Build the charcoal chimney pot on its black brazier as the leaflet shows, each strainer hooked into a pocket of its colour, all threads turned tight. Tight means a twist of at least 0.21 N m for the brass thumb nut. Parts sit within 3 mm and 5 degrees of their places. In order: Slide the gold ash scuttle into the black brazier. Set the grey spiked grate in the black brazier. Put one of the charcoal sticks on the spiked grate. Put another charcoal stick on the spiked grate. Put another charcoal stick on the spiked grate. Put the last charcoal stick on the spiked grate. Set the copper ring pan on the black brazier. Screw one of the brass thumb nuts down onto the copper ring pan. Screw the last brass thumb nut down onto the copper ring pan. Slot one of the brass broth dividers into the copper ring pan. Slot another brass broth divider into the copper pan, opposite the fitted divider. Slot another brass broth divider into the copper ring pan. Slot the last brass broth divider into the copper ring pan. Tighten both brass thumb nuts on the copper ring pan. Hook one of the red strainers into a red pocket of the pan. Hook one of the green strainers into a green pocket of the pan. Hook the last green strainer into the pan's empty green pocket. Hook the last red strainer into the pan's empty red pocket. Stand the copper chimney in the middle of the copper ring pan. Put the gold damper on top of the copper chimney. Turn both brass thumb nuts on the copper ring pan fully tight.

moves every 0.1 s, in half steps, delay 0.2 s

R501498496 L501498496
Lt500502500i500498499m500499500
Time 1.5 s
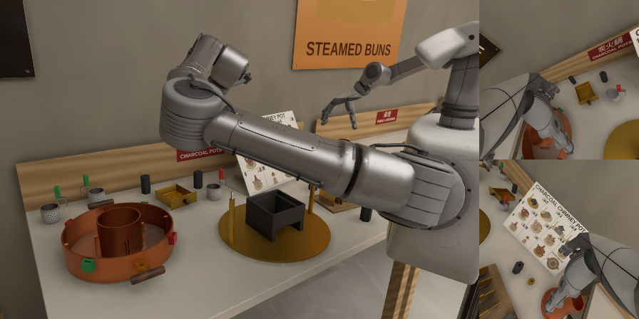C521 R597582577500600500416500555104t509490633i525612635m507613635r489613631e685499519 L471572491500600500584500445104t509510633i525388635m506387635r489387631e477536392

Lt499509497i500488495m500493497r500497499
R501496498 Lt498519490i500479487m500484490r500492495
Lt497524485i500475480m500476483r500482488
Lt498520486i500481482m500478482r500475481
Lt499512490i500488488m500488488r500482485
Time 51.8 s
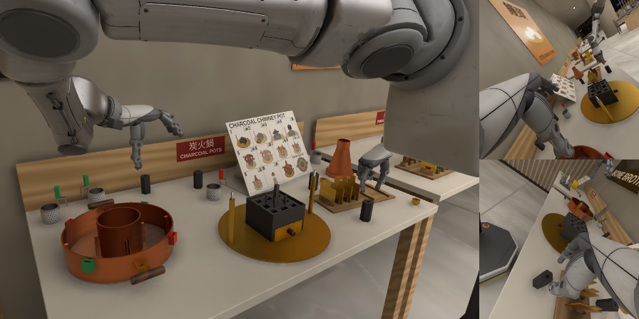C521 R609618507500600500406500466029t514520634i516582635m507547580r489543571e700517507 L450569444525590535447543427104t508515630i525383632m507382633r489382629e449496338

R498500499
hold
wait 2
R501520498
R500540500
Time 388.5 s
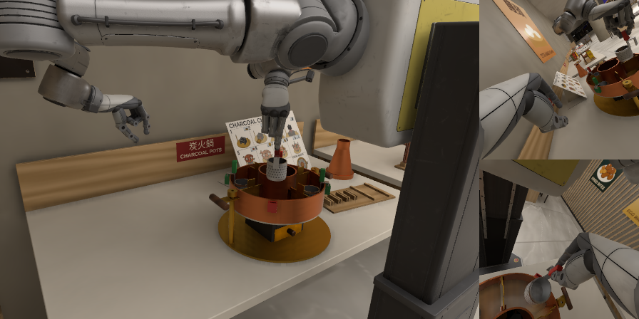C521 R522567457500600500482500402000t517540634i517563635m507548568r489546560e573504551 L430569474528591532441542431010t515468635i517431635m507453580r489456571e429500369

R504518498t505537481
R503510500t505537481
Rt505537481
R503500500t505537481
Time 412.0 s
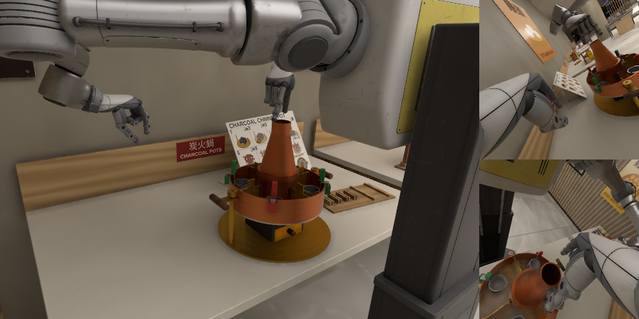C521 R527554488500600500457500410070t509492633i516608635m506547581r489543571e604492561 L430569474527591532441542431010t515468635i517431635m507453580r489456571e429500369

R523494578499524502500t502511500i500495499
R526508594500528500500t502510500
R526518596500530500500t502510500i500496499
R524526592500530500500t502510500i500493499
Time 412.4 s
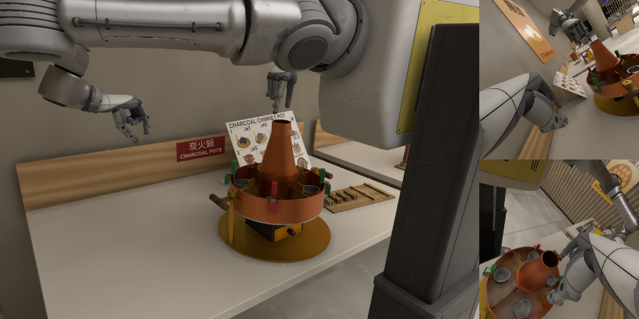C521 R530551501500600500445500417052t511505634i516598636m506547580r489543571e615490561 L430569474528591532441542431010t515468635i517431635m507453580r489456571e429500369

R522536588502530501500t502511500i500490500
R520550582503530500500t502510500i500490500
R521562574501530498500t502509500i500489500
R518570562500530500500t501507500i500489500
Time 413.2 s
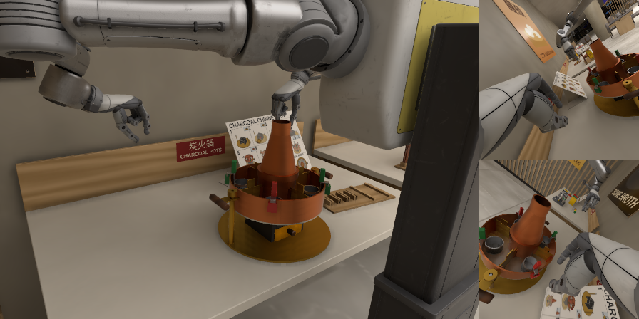C521 R538573533501600499415500448023t514524634i516579636m506547580r489543571e638499559 L430569474527591532441542431010t515468635i517431635m507453580r489456571e429500369

R503508500503502500500t501514498i502486498m500500499r500500499
Rt500500501i500499500m500501500
Rt500499500i499501500r501500500
Rt500496501i499505501m500500501r500500501
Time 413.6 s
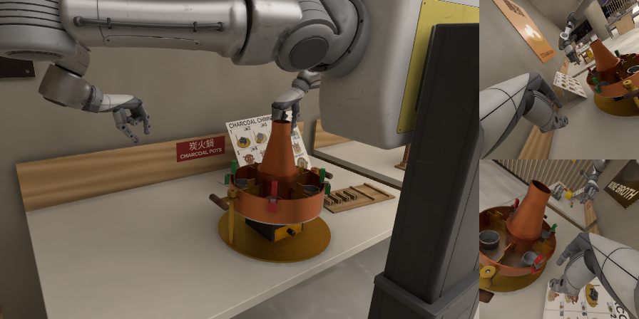C521 R538579534501600500412501452015t515528633i517572635m507547579r489543571e639502559 L430569474527591532441542431010t515468635i517431635m507453580r489456571e429500369

B503496500
B510486500
B519473500
B527462500
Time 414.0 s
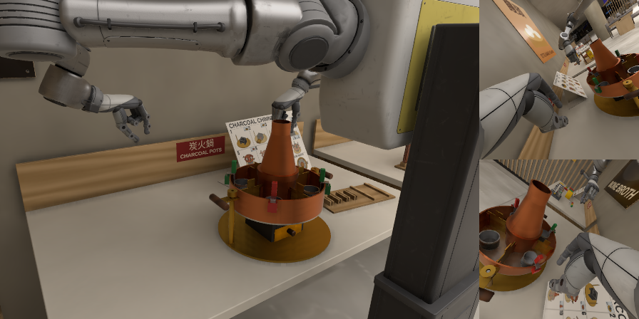C521 R538578535501600501412501452021t514525634i517576636m507547580r489543572e639501559 L430569475528591532441542431010t515468635i517431635m507453580r489456571e429500369

B532455499
R505502506 B534452499
B533454500
B528461500
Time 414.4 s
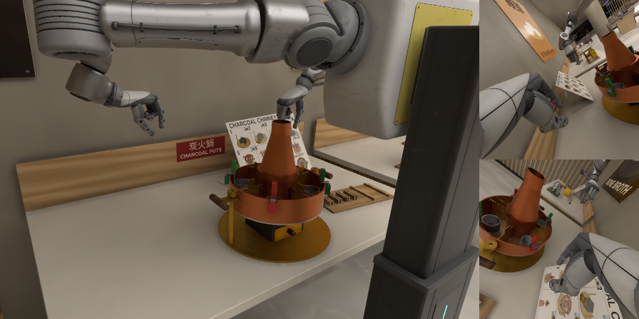C521 R546579556501600500412501452021t514525634i517576636m507547580r489544572e646502576 L438569495528591532441542431010t515468635i517431635m507453580r489456571e435501387

B521471500
B512483499
hold
hold
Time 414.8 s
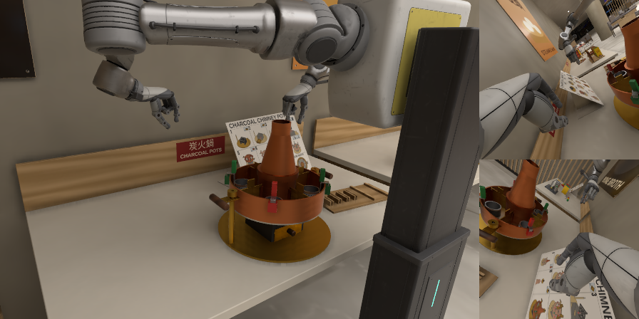C521 R552579573501600500412501452021t514525634i517576636m507547580r489544572e652501596 L444569513527591531441542431010t515468635i517431635m507453580r489456571e442500405

hold
hold
hold
hold
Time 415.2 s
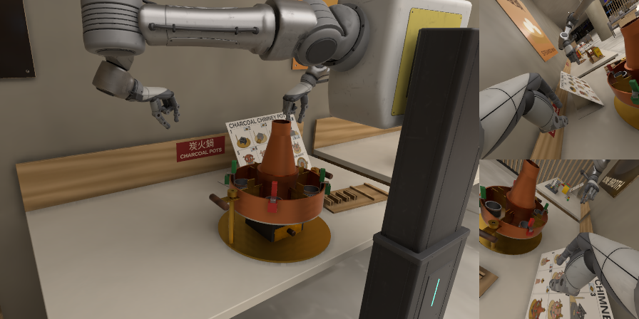C521 R552578572501600501412501452021t514525634i517576636m507547580r489544572e653501597 L444568512528591532441542431010t515468635i517431635m507453580r489456571e443500407

hold
hold
hold
hold
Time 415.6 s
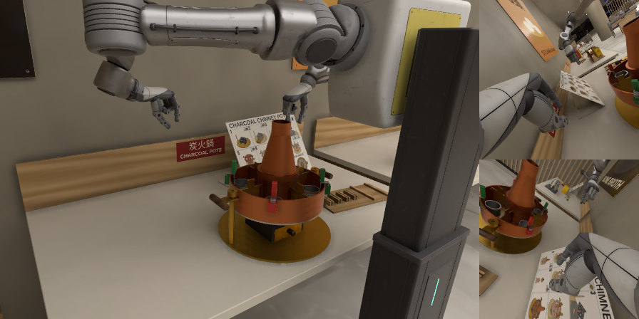C521 R552579573501600500412501452021t514525634i517576636m507547580r489544572e653501597 L444569513528591532441542431010t515468635i517431635m507453580r489456571e442500408

R519488515500508500500
R537480534500516500500
R558482555500524500500
R574492571500530500500
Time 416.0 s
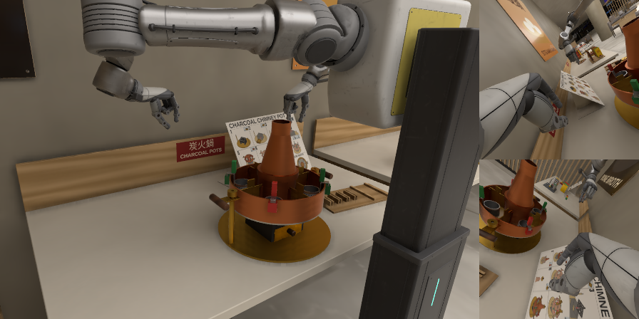C521 R554577575501600500410501456021t514525634i517576636m507547580r489544572e655501597 L444569513528591532441542431010t515468635i517431635m507453580r489456571e442500407

R579496581499532502500
R575498586500532500500
R566502592500532500500
R555506599502534501500
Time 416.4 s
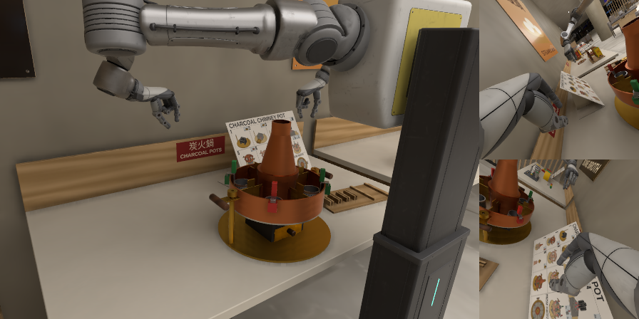C521 R569575590501600500403500476021t514525634i517576636m507547580r489544572e670496591 L444568513528591532441542431010t515468635i517431635m507453580r489456571e442500407

R544510603502534501500
R534514605501534498500
R522522606501532498500
R509532606503532500500
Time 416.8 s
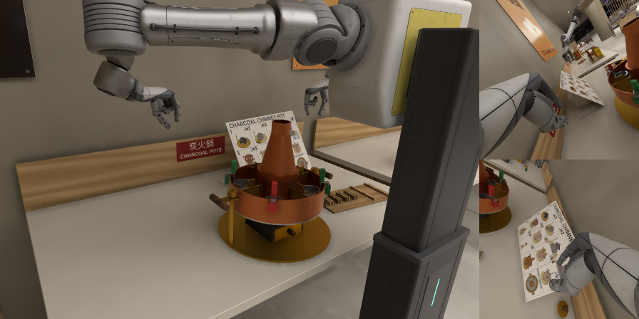C521 R579577609500600499400500497021t514525634i517576636m507547580r489544572e679496587 L444569513528591532441542431010t515468635i517431635m507453580r489456571e442501408

R499542603503534500500
R488550597502534501500
R481560589503534500500
R478568584503534500500
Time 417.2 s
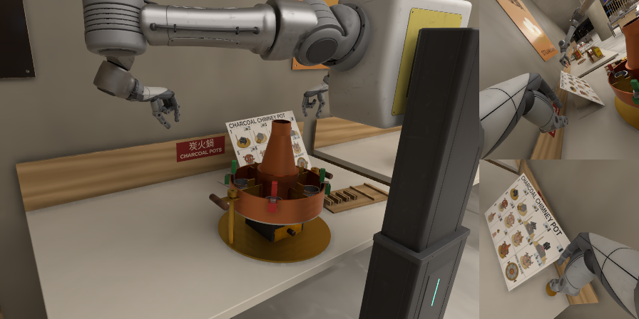C521 R581584634500600499403501524021t514525634i517576636m507547580r489544572e675501589 L444569513527591532441542431010t515468635i517431635m507453580r489456571e442501408

R477576576503532500500
R480586565503532500500
R482594549504534501500
R487598533504532501500
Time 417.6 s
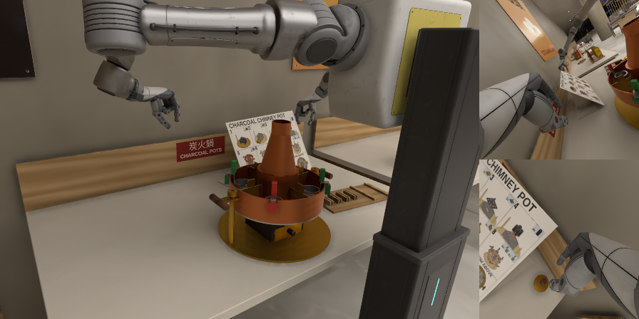C521 R577600652500600498411501546021t514525634i517576636m507547580r489544572e662511594 L444569513527591532441542431010t515468635i517431635m507453580r489456571e442500408

R492588517503524500500
R494572508503514500500
R496550499503506500500
R497528498
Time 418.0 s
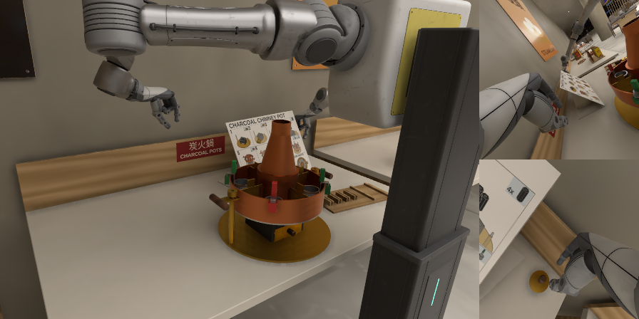C521 R575617659500600499422501562021t514525634i517576636m507547580r489544572e651524594 L444569513527591532441542431010t515468635i517431635m507453580r489456571e442500407

R500512497
R500506497
hold
hold
